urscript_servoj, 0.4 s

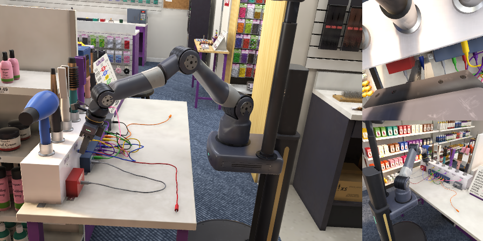R joints -31 59 45 -12 59 35, 666 318 117, 34 0 -94, 0 -100 0, 11. Torso joints 523. Base. Camera 350 1421 661, -3 -94 -35, -100 0 7
servoj([-0.5394, 1.0370, 0.7827, -0.2076, 1.0283, 0.6169])
rq_move(230)
set_torso([0.523])
set_base([0.000, 0.000, 0.0000])

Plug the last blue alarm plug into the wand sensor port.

servoj([-0.5298, 1.0705, 0.7183, -0.1994, 1.0526, 0.5969])
rq_move(255)
